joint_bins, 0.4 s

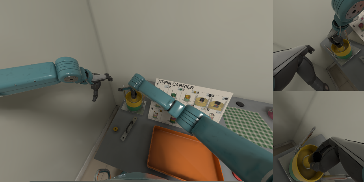R joints 57 0 -57 72 14 -80 55, 574 20 139, -3 3 -100, 100 0 -3, 36, tips 16 19 124, 21 71 126, 4 70 125. L joints 94 54 -91 118 59 -64 54, 495 185 258, 0 0 -100, -95 30 0, 96, tips 15 37 106, 21 -130 107, 4 -130 108. Torso joints 351. Base. Head 0 46. Camera 134 0 628, 70 0 -72, 0 -100 0

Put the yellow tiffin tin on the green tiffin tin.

122 128 129 120 129 141 127 57 128 128 128 128 128 128 128 128 128 128 128 128 128 128 128 128 255 128 128 128 128 128 128 128 128 128 128 128 128 128 128 128
